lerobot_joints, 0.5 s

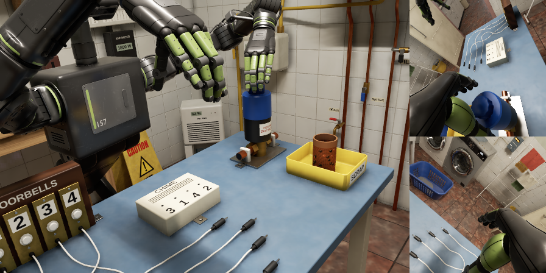R joints 110 30 -63 70 -110 101 -146, 578 -201 322, 0 0 -100, 100 0 0, 96, tips 15 -12 123, 21 106 124, 4 106 125, -13 107 122, -28 104 102. L joints 120 57 -96 91 129 -79 -36, 455 222 222, 0 0 -100, -28 96 0, 96, tips 16 10 124, 21 -102 125, 4 -104 125, -13 -104 122, -27 -99 105. Torso joints 285. Base. Camera 888 -551 430, -58 72 -38, 80 60 -9
{"right_j1.pos": 110.1, "right_j2.pos": 30.3, "right_j3.pos": -63.2, "right_j4.pos": 70.0, "right_j5.pos": -110.2, "right_j6.pos": 101.4, "right_j7.pos": -145.8, "right_grip.pos": 100, "right_thumb_x.pos": 15.0, "right_thumb_y.pos": -12.0, "right_thumb_z.pos": 123.1, "right_index_x.pos": 21.1, "right_index_y.pos": 105.7, "right_index_z.pos": 124.2, "right_middle_x.pos": 4.0, "right_middle_y.pos": 106.3, "right_middle_z.pos": 125.3, "right_ring_x.pos": -12.5, "right_ring_y.pos": 106.7, "right_ring_z.pos": 121.6, "right_little_x.pos": -28.1, "right_little_y.pos": 104.4, "right_little_z.pos": 102.2, "left_j1.pos": 120.3, "left_j2.pos": 56.7, "left_j3.pos": -95.8, "left_j4.pos": 91.0, "left_j5.pos": 129.2, "left_j6.pos": -79.1, "left_j7.pos": -36.0, "left_grip.pos": 100, "left_thumb_x.pos": 15.9, "left_thumb_y.pos": 9.6, "left_thumb_z.pos": 123.8, "left_index_x.pos": 20.5, "left_index_y.pos": -102.5, "left_index_z.pos": 125.3, "left_middle_x.pos": 3.8, "left_middle_y.pos": -103.8, "left_middle_z.pos": 125.5, "left_ring_x.pos": -12.6, "left_ring_y.pos": -104.1, "left_ring_z.pos": 121.6, "left_little_x.pos": -27.4, "left_little_y.pos": -98.8, "left_little_z.pos": 105.2, "t1.pos": 284.8, "forward.pos": 0.0, "left.pos": 0.0, "turn_left.pos": 0.0}

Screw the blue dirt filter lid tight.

{"right_j1.pos": 110.1, "right_j2.pos": 30.2, "right_j3.pos": -63.2, "right_j4.pos": 69.7, "right_j5.pos": -110.2, "right_j6.pos": 101.3, "right_j7.pos": -145.9, "right_grip.pos": 100, "right_thumb_x.pos": 14.9, "right_thumb_y.pos": -12.0, "right_thumb_z.pos": 123.1, "right_index_x.pos": 21.1, "right_index_y.pos": 105.6, "right_index_z.pos": 124.3, "right_middle_x.pos": 3.9, "right_middle_y.pos": 106.3, "right_middle_z.pos": 125.3, "right_ring_x.pos": -12.6, "right_ring_y.pos": 106.7, "right_ring_z.pos": 121.6, "right_little_x.pos": -28.2, "right_little_y.pos": 104.3, "right_little_z.pos": 102.2, "left_j1.pos": 140.6, "left_j2.pos": 62.0, "left_j3.pos": -100.1, "left_j4.pos": 111.6, "left_j5.pos": 109.8, "left_j6.pos": -79.6, "left_j7.pos": 25.5, "left_grip.pos": 100, "left_thumb_x.pos": 15.7, "left_thumb_y.pos": 9.6, "left_thumb_z.pos": 123.8, "left_index_x.pos": 20.1, "left_index_y.pos": -103.0, "left_index_z.pos": 125.4, "left_middle_x.pos": 3.4, "left_middle_y.pos": -103.1, "left_middle_z.pos": 125.6, "left_ring_x.pos": -12.5, "left_ring_y.pos": -103.8, "left_ring_z.pos": 121.1, "left_little_x.pos": -27.7, "left_little_y.pos": -101.1, "left_little_z.pos": 103.9, "t1.pos": 284.0, "forward.pos": -0.1, "left.pos": 0.0, "turn_left.pos": 0.0}
